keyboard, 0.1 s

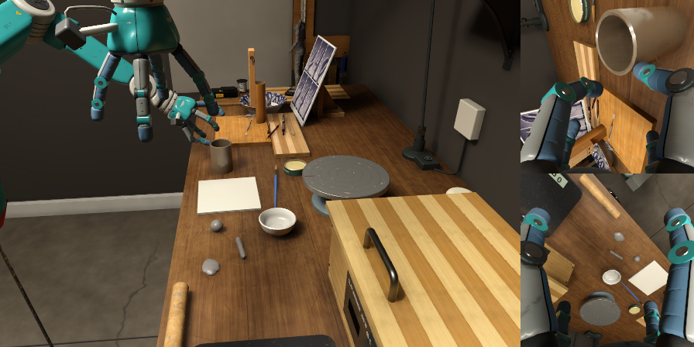R -138 178 494, 0 100 0, -7 0 100, 126, tips 0 -73 123, 72 0 123, 0 72 123, -72 0 123. L -140 435 1042, 79 60 9, -37 60 -71, 81, tips 0 41 123, 15 0 123, 0 -53 123, -77 0 121. Camera 1339, -1 49 87, 100 2 0

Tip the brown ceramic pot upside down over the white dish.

L> d5 f4 s1 i3 e2 l4 x1
